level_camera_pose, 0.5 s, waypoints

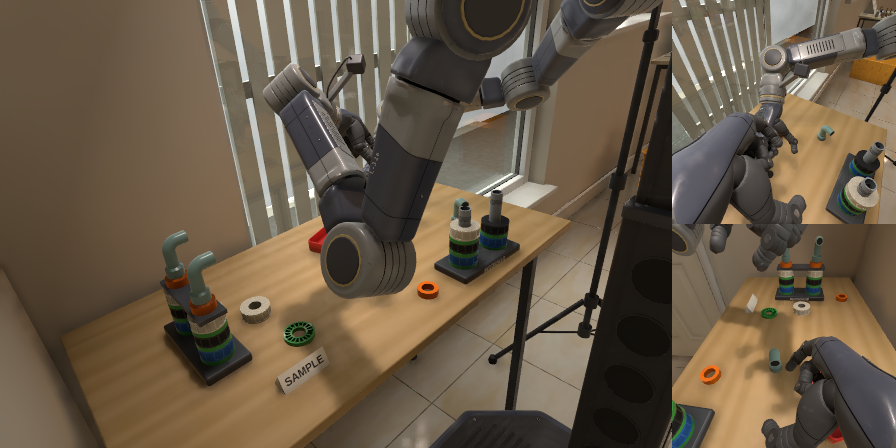R 79 421 873, 29 80 -53, -88 0 -48, 43, tips 15 7 119, 15 87 120, 6 43 74, -10 40 66, -22 39 59. L 57 280 794, 60 80 -1, -1 0 -100, 43, tips 15 -7 119, 15 -86 120, 6 -44 74, -10 -40 66, -21 -39 60. Base. Camera 534, -4 46 89, 100 9 0
R520605468529580447412500452043t500500500i500500500m500500500r500500500l500500500 L514570449560580499499500400043t500500500i500500500m500500500r500500500l500500500 B500500500

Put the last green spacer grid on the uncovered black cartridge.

R491611428502580440400501498043 L482563441552580528547500412043i500499500
